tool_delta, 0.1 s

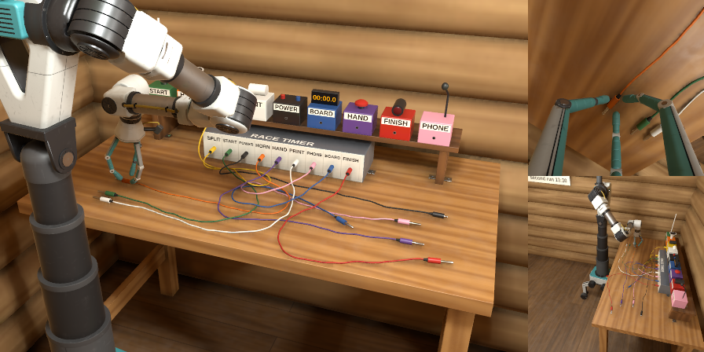R -416 829 1554, -17 98 13, -29 8 -96, 30, tips 0 -21 199, 18 10 199, -19 11 199. Base. Camera 856, 0 47 88, 100 1 0

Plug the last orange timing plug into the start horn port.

R504500515500500499491t500502500i499499500m501499500 B500500500
